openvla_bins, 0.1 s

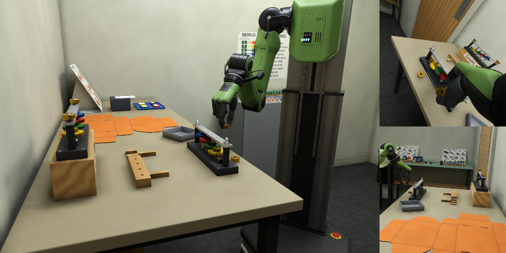R 121 -9 927, -1 97 24, -64 18 -75, 11, tips 16 29 124, 16 66 125, 7 45 62, -10 43 56. Base. Camera 312, 0 -97 -24

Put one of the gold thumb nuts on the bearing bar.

126 128 110 128 120 128 0 128 128 128 128 128 128 128 128 128 128 128 128 128 128 128
